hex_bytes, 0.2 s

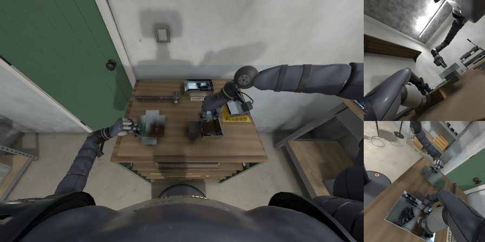R 135 459 328, 14 99 1, -99 14 -2, 18, tips 15 30 124, 24 63 125, 6 63 125, -10 40 64, -22 39 57. L -235 559 329, 88 40 26, -38 92 -11, 4, tips 13 -33 126, 24 -52 126, 6 -52 126, -10 -40 66, -21 -39 60. Base. Head 0 56. Camera 614, 0 83 56, 100 0 0

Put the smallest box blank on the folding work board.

7FA98980C6E280B7DBD0C8008008008008008008008008008008008007FF80180E7FD7EE7F882F8027FBFFF82073D79E7E985D7CE7FA85A7C38018017DD7FD8007E5800800800800800
